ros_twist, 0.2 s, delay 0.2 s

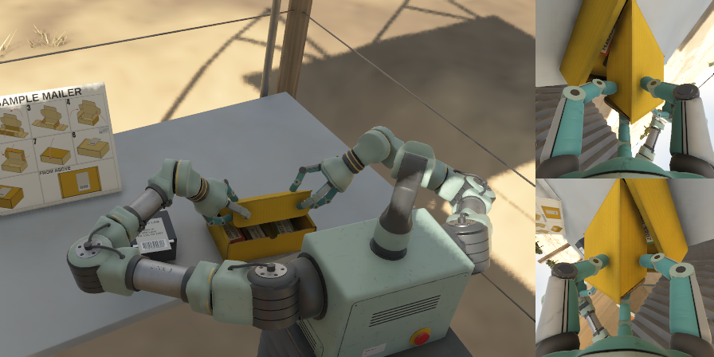R 479 -92 135, 15 69 -71, -88 -23 -41, 53, tips 0 -34 147, 28 16 146, -32 19 147. L 482 93 134, 12 -71 -70, 88 -26 41, 42, tips 0 33 146, 18 -11 143, -28 -17 146. Base. Camera -704 685 1291, 69 -39 -62, -40 -91 12

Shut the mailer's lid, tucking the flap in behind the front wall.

right_twist: {linear: {x: -0.013, y: 0.003, z: -0.017}, angular: {x: -0.32, y: -0.18, z: -0.04}}
right_gripper: {position: 0.053}
right_thumb: {thumb_x: 0.000, thumb_y: 0.000, thumb_z: 0.000}
right_index: {index_x: 0.000, index_y: 0.000, index_z: 0.000}
right_middle: {middle_x: 0.000, middle_y: 0.000, middle_z: 0.000}
left_twist: {linear: {x: -0.010, y: 0.002, z: -0.015}, angular: {x: 0.33, y: -0.19, z: 0.06}}
left_gripper: {position: 0.029}
left_thumb: {thumb_x: 0.000, thumb_y: 0.018, thumb_z: 0.005}
left_index: {index_x: 0.021, index_y: -0.013, index_z: 0.006}
left_middle: {middle_x: -0.023, middle_y: -0.008, middle_z: 0.010}
cmd_vel: {linear: {x: 0.000, y: 0.000}, angular: {z: 0.00}}
